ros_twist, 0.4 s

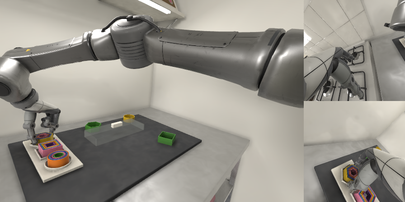R 772 -362 49, 1 1 -100, 7 -100 -1, 33, tips 13 16 134, 17 83 136, 7 49 68, -11 46 60. L 674 0 254, 0 0 -100, -100 0 0, 104, tips 9 10 133, 25 -112 135, 7 -113 135, -11 -113 131. Base. Camera 291 8 320, 27 -93 -23, -95 -30 9

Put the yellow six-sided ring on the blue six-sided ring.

right_twist: {linear: {x: -0.003, y: -0.004, z: 0.035}, angular: {x: 0.00, y: 0.00, z: 0.00}}
right_gripper: {position: 0.042}
right_thumb: {thumb_x: -0.003, thumb_y: -0.018, thumb_z: 0.000}
right_index: {index_x: -0.002, index_y: 0.023, index_z: 0.001}
right_middle: {middle_x: 0.000, middle_y: -0.001, middle_z: 0.010}
right_ring: {ring_x: 0.000, ring_y: -0.001, ring_z: 0.007}
left_twist: {linear: {x: 0.000, y: 0.000, z: 0.000}, angular: {x: 0.00, y: 0.00, z: 0.00}}
left_gripper: {position: 0.104}
left_thumb: {thumb_x: 0.000, thumb_y: 0.000, thumb_z: 0.000}
left_index: {index_x: 0.000, index_y: 0.000, index_z: 0.000}
left_middle: {middle_x: 0.000, middle_y: 0.000, middle_z: 0.000}
left_ring: {ring_x: 0.000, ring_y: 0.000, ring_z: 0.000}
cmd_vel: {linear: {x: 0.000, y: 0.000}, angular: {z: 0.000}}
